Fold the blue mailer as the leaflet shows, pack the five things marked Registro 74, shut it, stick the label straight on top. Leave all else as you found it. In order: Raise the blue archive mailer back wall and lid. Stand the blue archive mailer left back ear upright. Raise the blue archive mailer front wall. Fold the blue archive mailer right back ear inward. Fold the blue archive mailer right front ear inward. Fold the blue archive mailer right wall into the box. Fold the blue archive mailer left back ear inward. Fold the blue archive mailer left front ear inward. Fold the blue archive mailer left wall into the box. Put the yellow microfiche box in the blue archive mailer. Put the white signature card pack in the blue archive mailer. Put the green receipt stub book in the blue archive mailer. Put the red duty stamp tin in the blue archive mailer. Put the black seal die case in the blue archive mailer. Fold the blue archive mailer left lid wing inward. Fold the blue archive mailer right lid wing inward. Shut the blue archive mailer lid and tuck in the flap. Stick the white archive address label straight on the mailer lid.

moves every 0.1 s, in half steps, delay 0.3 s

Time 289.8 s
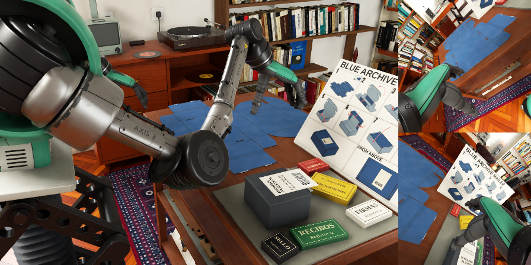C527 R546583456500600501593499536096t515488623i521606624m504606625r487607622l472604602e495574376 L439608518500600501407501464096t515512623i521394624m504394625r487393622l472396602e344567468

hold
B499501500
B498505501
B495511501
B493517502
B490522502
B488528503
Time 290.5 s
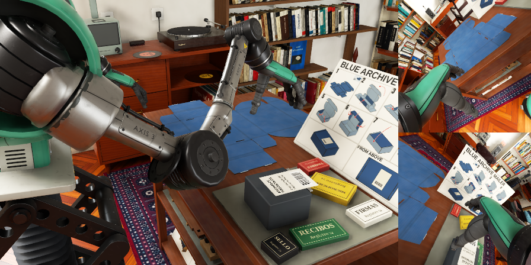C527 R546583457500600501593499536096t515488623i521606624m504606625r487607622l472604602e495574377 L438608518500600501407500464096t515512623i521394624m504394625r487393622l472396602e343567468

B485532503
L498500501 B484536504
B482540504
B481543505
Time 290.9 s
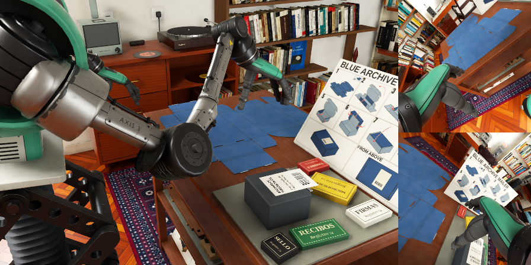C527 R538583466500600501593499537096t515488623i521606624m504606625r487607622l472604602e488574384 L430608526500600501407500463096t515512623i521394624m504394625r487393622l472396602e336567474

B479545505
B479547505
B478549505
B478549506
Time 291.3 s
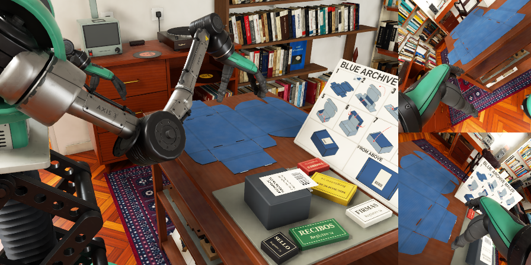C527 R524583480500600501592499538096t515488623i521606624m504606625r487607622l472604602e476574397 L415608539500600501407500462096t515512623i521394624m504394625r487393622l472396602e323567486

B478548505
B479547505
B480545505
B481543505
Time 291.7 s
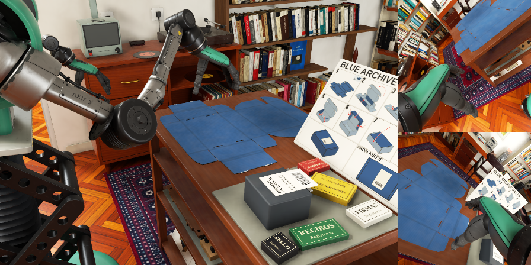C527 R507583497500600501592499540096t515488623i521606624m504606625r487607622l472604602e461574413 L398608554500600501408501461096t515512623i521394624m504394625r487393622l472396602e306567499

B482540504
B484536504
B486532503
B488527503
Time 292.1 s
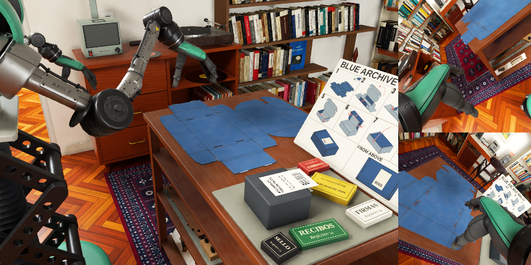C527 R492583512500600501591499541096t515488623i521606624m504606625r487607622l472604602e447574428 L382608568500600501409501460096t515512623i521394624m504394625r487393622l472396602e291567512

B490522502
B493516502
B495511501
hold
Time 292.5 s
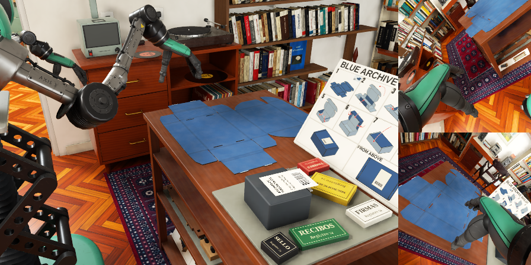C527 R481583523501600501591499542096t515488623i521606624m504606625r487607622l472604602e436574438 L371608577500600501409501459096t515512623i521394624m504394625r487393622l472396602e279567521

hold
hold
hold
hold
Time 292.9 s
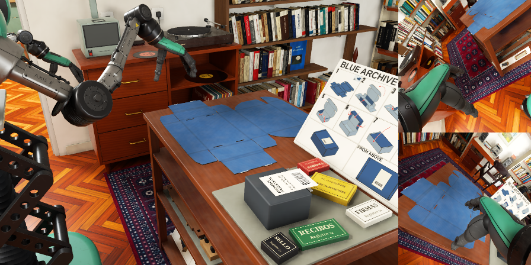C527 R478583526501600501591499542096t515488623i521606624m504606625r487607622l472604602e432574442 L367608580500600501409501458096t515512623i521394624m504394625r487393622l472396602e275567524

R498498501
hold
hold
hold
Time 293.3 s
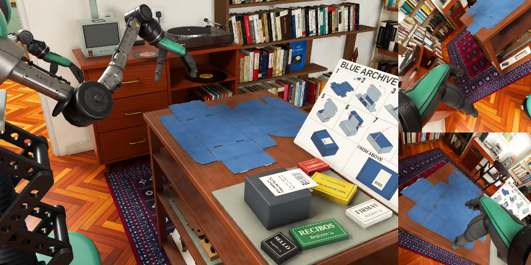C527 R478583525500600501591499542096t515488623i521606624m504606625r487607622l472604602e432574442 L367608580500600501409501458096t515512623i521394624m504394625r487393622l472396602e275567524

R500510500e494514505 L500510500e502510499
R500528500e488538513 L499526503e508528494
R498548501499500503500e486562516 L498550501497500504500e511542495
R501556502e487570518 L500566500496500506500e509544500
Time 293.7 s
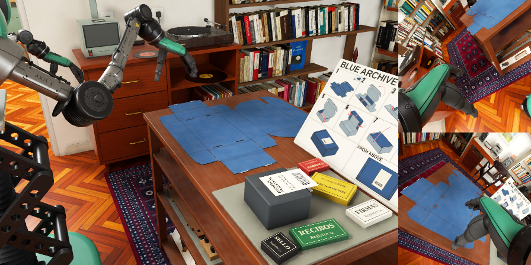C527 R478583525500600501591499542096t515488623i521606624m504606625r487607622l472604602e432574442 L368608580500600501409501458096t515512623i521394624m504394625r487393622l472396602e275567524

R501560502e486570516 L499574498497500508500e507540505
R502552499e489566514 L497566499496500506500e506538504
R499540498e494562514 L496560497498500505500e506536504
R499536498e495560516 L497556499498500505500e506536504
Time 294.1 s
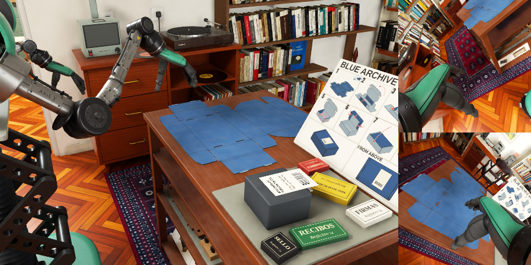C527 R478594525499600501591501542096t515488623i521606624m504606625r487607622l472604602e429585445 L367620580497600499409497458096t515512623i521394624m504394625r487393622l472396602e277574524

R498528501e495558521 L499548498498500505500e506534504
R500512500499500498500e495542522 L500528500e505526502
R498498501e495520516
hold
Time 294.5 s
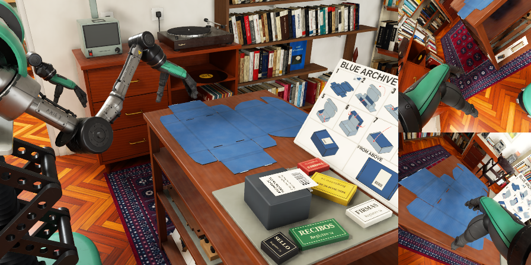C527 R478603525499600501591500542096t515488623i521606624m504606625r487607622l472604602e428598447 L366632579493600497409492459096t515512623i521394624m504394625r487393622l472396602e278581524

L497498499
R500504500500500500500
hold
Lt501500500i500499500
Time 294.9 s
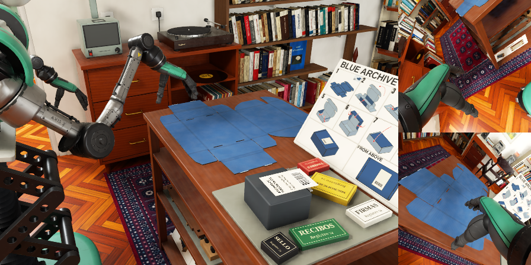C527 R478603525500600501591499542096t515488623i521606624m504606625r487607622l472604602e427603451 L367634579492600497409492459096t515512623i521394624m504394625r487393622l472396602e279584524

Lt524485503i501491496m500495499r500499500
Lt552455494i502480490m500483497r499490497l499497498
Lt559426475i505465475m500470490r498479491l496495496
Lt531410456i505468474m500462481r496475486l491488490
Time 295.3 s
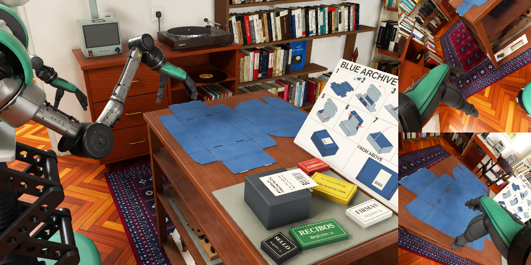C527 R478603525500600501591499542096t515488623i521606624m504606625r487607622l472604602e427603451 L366634579492600497409492459096t516512623i521394624m504394625r487393622l472396602e279584524

Lt495425457i504481482m500475486r496474481l489482483
Lt480455473m501486489
Lt484482490i501497497m501494494r499494495l496495494
Lt492496500i501503503m500510508r500505505l499498498
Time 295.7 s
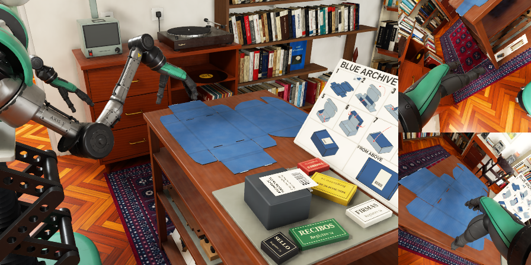C527 R478603525500600501591499542096t515488623i521606624m504606625r487607622l472604602e427603451 L366634579492600497409492459054t580429594i526362603m504357612r485370611l467390598e279584524

Lt492507510i502515512m500561521r502535520l501514510
Lt486514515i502526519m500604494r505585507l508553513
Lt478520514i502520514m501594451r507597464l515580487
Lt481513507i501513507m499551442r505566439l514566457
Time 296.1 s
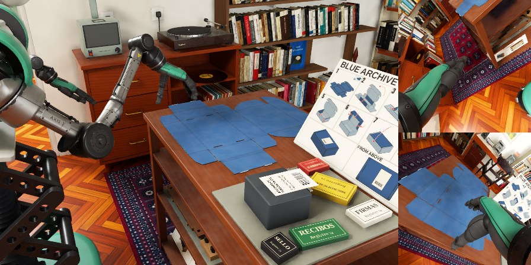C527 R478603525500600501591499542096t515488623i521606624m504606625r487607622l472604602e427603451 L366634579492600497409492459027t559400578i527361602m504355611r483362605l461381591e279584524

Lt488509504i500509504l511529452
Lt495503500r500500479l504503473
Lt498503501m501499494r500499494l501499492
Rt502501500i500501500 Lt499502501l500500497
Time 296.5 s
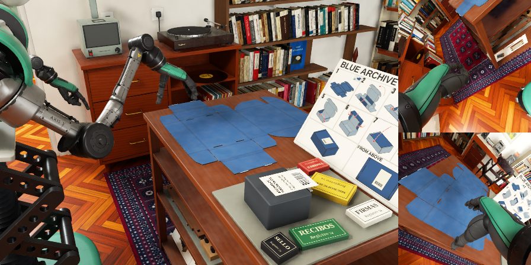C527 R478603525500600501591499542096t515488623i521606624m504606625r487607622l472604602e427603451 L366634579492600497409492458000t536418593i529385619m505461572r490464570l477464571e279584524

Rt524515503i501509496m500505499r500501500 Lt500502501m500499496
Rt552545494i502520490m500517497r499510496l499503498 Lt499501500
Rt558574475i505535475m500530490r498521491l496505496
Rt531590456i505532474m500538481r496526486l491512490
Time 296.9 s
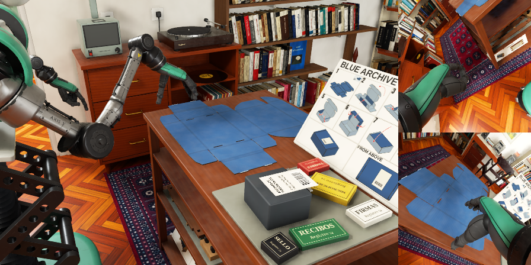C527 R478603525500600501591499542096t516489623i521606624m504606625r487607622l472604602e427603451 L366634579492600497409492459000t533421595i529390621m506460565r490462559l478463555e279584524

Rt495575457i504519482m501529481r496526482l489518483
Rt480545473m501515488 Lt501500500
Rt484517491i501503497m500503496r499506495l496505494
Rt491503501i501497503m500485511r500495504l499502498
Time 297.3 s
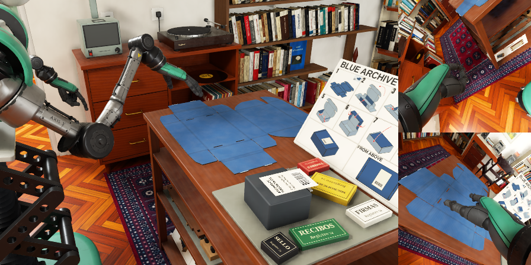C527 R478603525500600501591499542054t580572593i526638603m504643612r485630611l467610598e427603451 L366634579492600497409492459000t532422594i529390621m505460564r490462559l478463554e279584524

Rt492493510i502485512m500434521r502463520l501486510
Rt486486515i502474519m501397490r505414506l508447513
Rt479481514i502480514m501409449r507404463l515420487
Rt480485508i501487507m501452444r505436439l514434457
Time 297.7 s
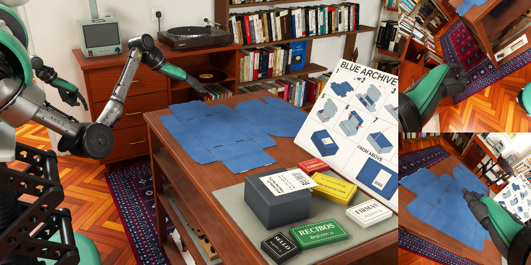C527 R478603525500600501591499542026t559600578i527639602m504642611r483637605l461619591e427603451 L366634579492600497409492459000t533422594i529390621m505460564r490462559l478463554e279584524

Rt487491504i500491504l511471452
Rt494497500r500500480l504497473
Rt499498501m500501494r500500494l501501492
R510504493502500499500r500500498l500500497e509500487 L513500500
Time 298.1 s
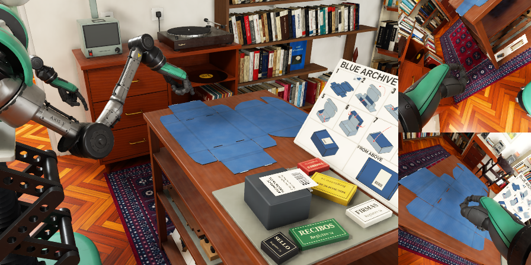C527 R478603525500600501591499542000t536581594i529615619m505539572r490537570l477536571e427603451 L366634579492600497409492459000t533422594i529390621m505460564r490462559l478463554e279584524

R542518472503498496500t500498500e533500450 L553498503501502497500
R574532452503496492500t500499500e554494415 L592496506502502495500
R591538441504496491500e561486398 L614496508503502492500
R590538439506498490500e543488407 L617496506504502491500
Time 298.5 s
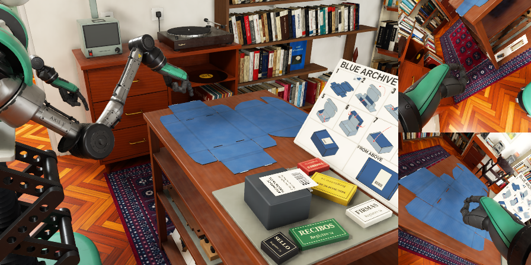C527 R479604524501600501591499542000t533579595i529610621m505540565r490537559l478537555e427603450 L368635579492600497409492459000t533422594i529390621m505460564r490462559l478463554e279585525

R588538438507498492500e522496427 L615496507504502491500
R587538441506496490500e507500443 L614494508504502491500
R590540442506496490500 L614494508504502489500
R589540440504496491500 L614496506504502489500
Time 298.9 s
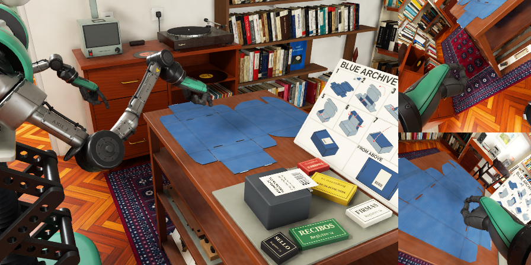C527 R497611513507600504590492544000t533578594i529610621m505540564r490538559l478537554e438601432 L391634581497600499408497460000t533422594i529390621m505460564r490462559l478463554e289595541

R589540440504496491500 L614498506504504489500
R589538440505496488500 L615496507504504489500
R589540440505498488500 L615496507504502489500
R589538440506498490500 L616496505504502489500
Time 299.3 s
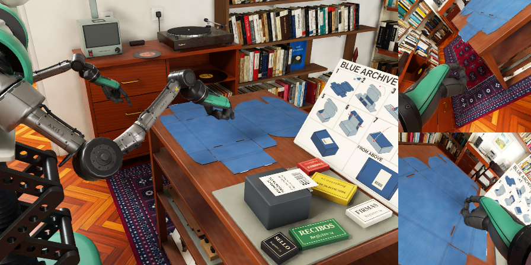C527 R515619502513599507588485546000t533578594i529610621m505540564r490538559l478537554e439601422 L414633583503600501408504461000t533422594i529390621m505460564r490462559l478463554e306602556

R590538442506496490500 L616496505504502489500
R579534447504498491500 L614496506504502489500
R547520468 L614496506504502489500
R515506490501500497500 L616496505504504489500
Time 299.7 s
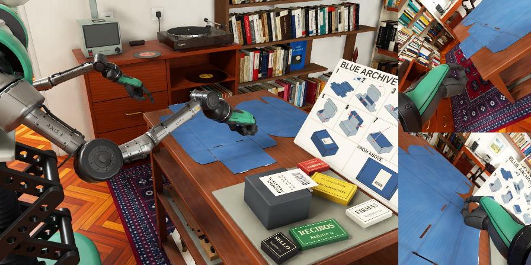C527 R534627490519598511585478547000t533578594i529610621m505540564r490538559l478537554e441599417 L437633585509600504408510463000t533422594i529390621m505460564r490462559l478463554e326607563

L616496505504504489500
L616496505504502489500
L615496503504502489500
L615496503504502489500
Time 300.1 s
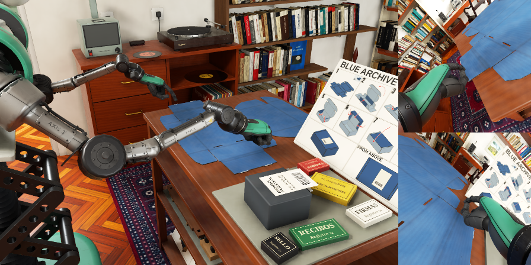C527 R542631485522597513584475548000t533578594i529610621m505540564r490538559l478537554e443596417 L461632586515599506408516465000t533422594i529390621m505460564r490462559l478463554e347608563

L614496506504504489500
L602496503504504489500
L562498498
hold
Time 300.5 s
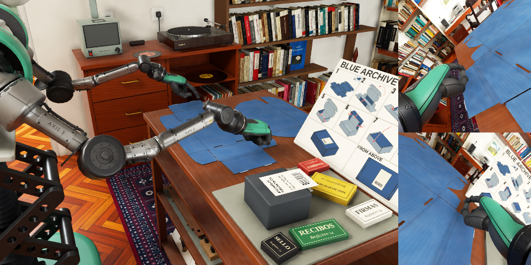C527 R542631485522597513584474548000t533578594i529610621m505540564r490538559l478537554e443597417 L487631588521597508408523467000t533422594i529390621m505460564r490462559l478463554e373603560

L501500497
hold
hold
R499514498 L500516496
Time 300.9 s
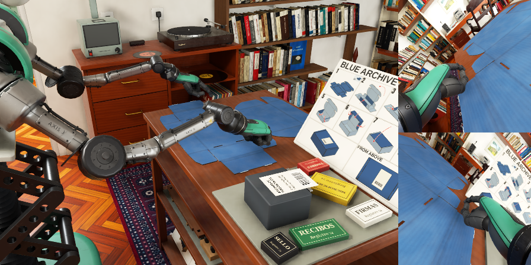C527 R542631485522597513584475548000t533578594i529610621m505540564r490538559l478537554e443597417 L495631589524597508409525468000t533422594i529390621m505460564r490462559l478463554e379600559

R501534497 L501536493
R498542496 L501544493
R499534498 L500534496
R499526498 L499524498
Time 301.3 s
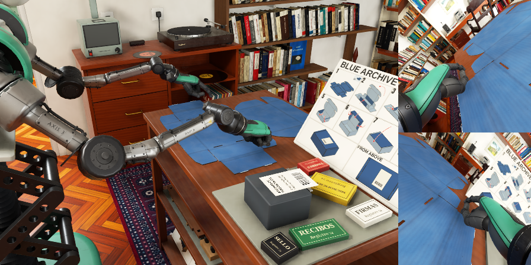C527 R542633485522597513584474548000t533578594i529610621m505540564r490538559l478537554e443597417 L495633588524597508409526468000t533422594i529390621m505460564r490462559l478463554e379600558

R499522498 L498522496
R499516498 L500516496
R499512498500500500500
hold
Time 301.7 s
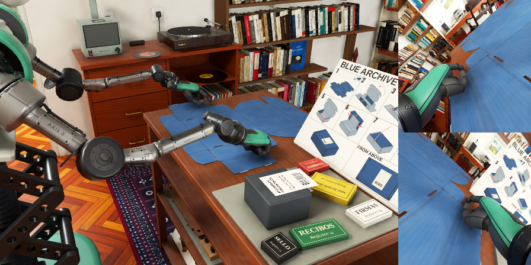C527 R542639484522597513584474548000t533578594i529610621m505540564r490538559l478537554e442598418 L495640587524597508409526468000t533422594i529390621m505460564r490462559l478463554e379601557

Ri499497501
Li500503501
R497508499i499496501 L499506498i501503501
R485508501 L490508489
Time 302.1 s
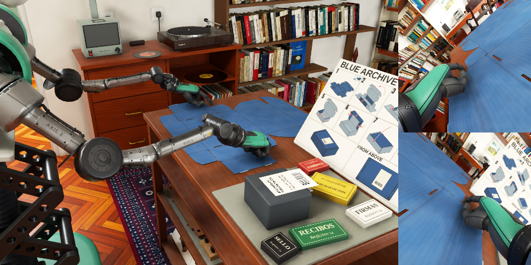C527 R542640484523596514584473547000t533578594i529612621m505540564r490538559l478537554e441598418 L495640587525596509409527468000t533422594i528388621m505460564r490462559l478463554e379602556

R470508499i500495502 L479508481i501504501
R454506494i501495502 L462506478
R445506487 L448504481
R439506486i501493503 L440506483
R441506485 L438506484i500506502
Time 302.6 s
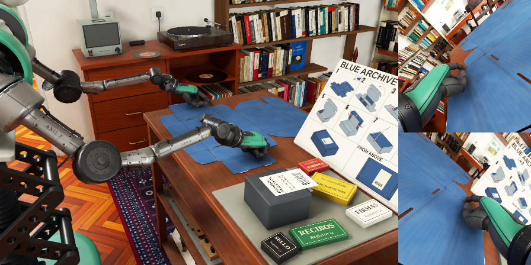C527 R540640484523596514584473547000t533578594i528614619m505540564r490538559l478537554e440600416 L494641585526596509409527468000t533422594i529387620m505460564r490462559l478463554e377603556

R441506485i501492503e470514457 L439506486
R441506485i501490504 L439504486i500506503
R439506486i501489504 L440504483i500506503
R439506486i500489504 L440504483i500507503
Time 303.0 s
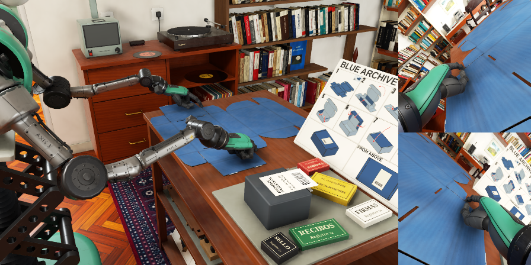C527 R529640482524596514584473547000t533578594i528614620m505540564r490538559l478537554e432605408 L483641582526596509409527468000t533422594i529387620m505460564r490462559l478463554e365609556

R440506483 L440506483i499509503
R442508482i500489503 L440506483
R443508479 L443506479i499509503
R449508478 L450506480
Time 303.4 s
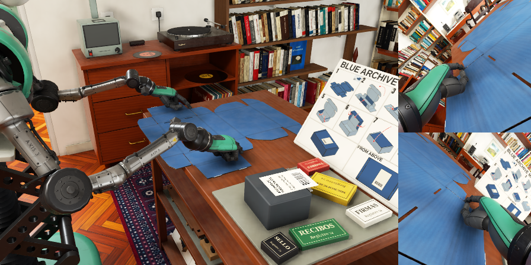C527 R517640479524596514584472547000t533578594i529612621m505540564r490538559l478537554e426608400 L471640579526596509409527468000t533422594i529388621m505460564r490462559l478463554e353612556

R466508486 L469506487
Ri499491503
hold
Li499508503
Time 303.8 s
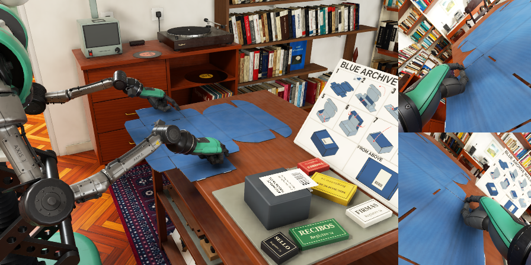C527 R507640475524596514584472547000t533578594i530610621m505540564r490538559l478537554e418609393 L460640575526596509409528468000t533422594i529389621m505460564r490462559l478463554e342614555

hold
R497484504495494503500i499491503 L506484504493496504500i499508503
R495452512493486504500 L518450509487492504500
R481444521492476502500 L524438513478486504500
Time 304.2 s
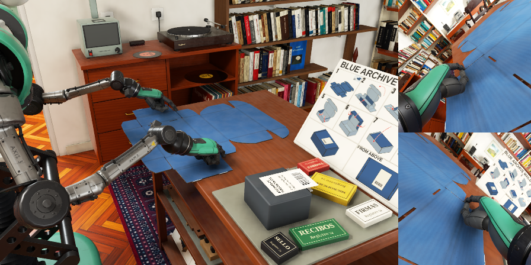C527 R505640474524596514584472547000t533578594i529610621m505540564r490538559l478537554e417609392 L459640574526596509409527468000t533422594i529390621m505460564r490462559l478463554e341614555

R465462524491468500500i500503499 L524450513471480501500i501496498
R452486524491462500500i500508498 L520470513467478501500i501494498
R450492525491462500500 L519478511467478501500i501494498
R450494525491462500500i500505498 L520482513467476501500i500496499
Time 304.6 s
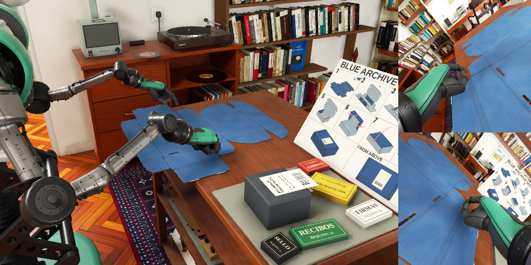C527 R502632477522597513578475558000t533578594i528601624m505540564r490538559l478537554e421606391 L462632576524597500411522459000t533422594i528397624m505460564r490462559l478463554e347613556

R450492525491462500500 L519484511467476501500
R449492523492460502500 L517482512467476501500
R450492525492460502500 L517482512467478501500
R450494525491462500500 L519484511467478501500
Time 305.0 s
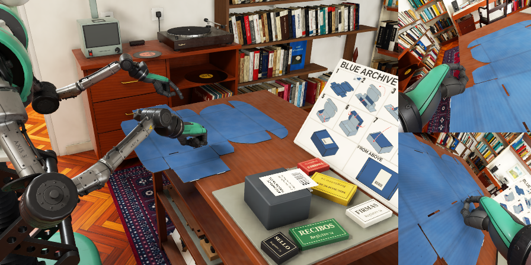C527 R492631482519597511560479578000t533578594i528609622m505540564r490538559l478537554e424602387 L466628577525595481420510441000t533422594i529391622m505460564r490462559l478463554e355613554

R450494525491462500500 L519484511467478501500
R450494525491462500500 L516484510467476501500
R450492525491462500500 L517484512467476501500
R450492525491462500500 L517484512467478501500
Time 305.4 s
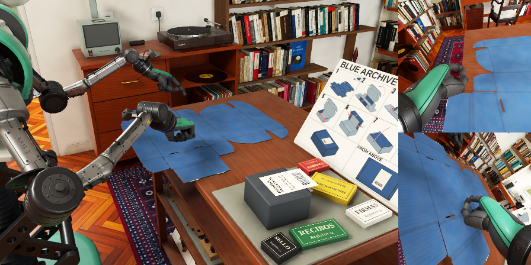C527 R482630487517598510536485592000t533578594i529610621m505540564r490538559l478537554e428599385 L470624579530588463430494429000t533422594i529390622m505460564r490462559l478463554e363611553

R450492525491460500500 L518484509466478499500e520484513
R451492527492460502500 L516486510467476501500e515484517
R449492528492462502500 L517484512467476501500e518486509
R450494525491462500500 L516484510467478501500e518486509
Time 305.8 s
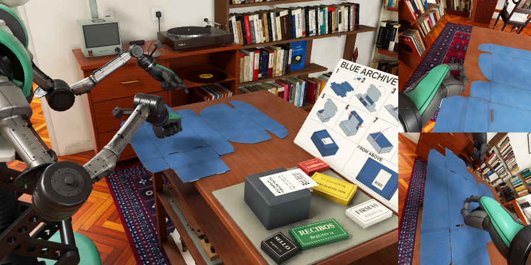C527 R471628492515599507510491599000t533578594i529610621m505540564r490538559l478537554e431597388 L474620581536577448442475422000t533422594i529390622m505460564r490462559l478463554e370609551

R450494525491462500500 L515486508467478501500e512486514
R464496518494472501500 L516486510467476501500e513486509
R482496509 L516486510467476501500
L512486505477484498500
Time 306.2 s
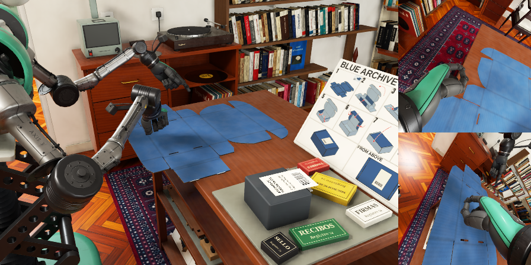C527 R460627498514599505479498598000t533578594i529610621m505540564r490538559l478537554e436597394 L478617582547562437456454422000t533422594i529390622m505460564r490462559l478463554e374605555

R499500498500500500500 L504494500
L500498500498498501500
hold
L500500500500500500500
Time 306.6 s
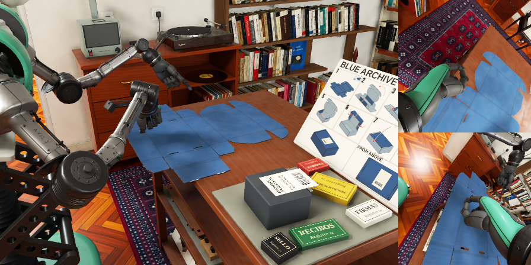C527 R458626499513599504474499597000t533578594i529610621m505540564r490538559l478537554e437597396 L481614583554551433465442427000t533422594i529390622m505460564r490462559l478463554e377604555

Lt500500501
Lt499510511i499501500m500502507r500501502l501500500
Lt495537529i496502502m500497530r500504517l502504507
Lt490565531i494504503m499473554r498484551l501500533
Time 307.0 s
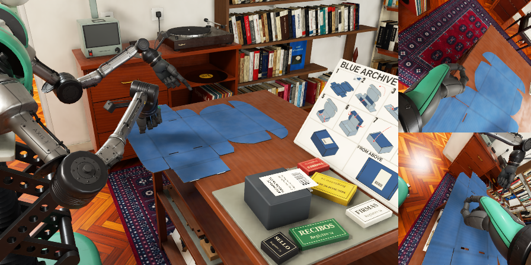C527 R458627499514599504474500596000t533578594i529610621m505540564r490538559l478537554e437597396 L481614583554551433465442427000t533422594i529390622m505460564r490462559l478463554e377604555

Lt487576518i494504502m499441552r496453561l497472552
Lt486557503i496503501m499444532r497429544l491435541
Lt490533496m500464509r499443515l493437518
Lm500482500l497457496
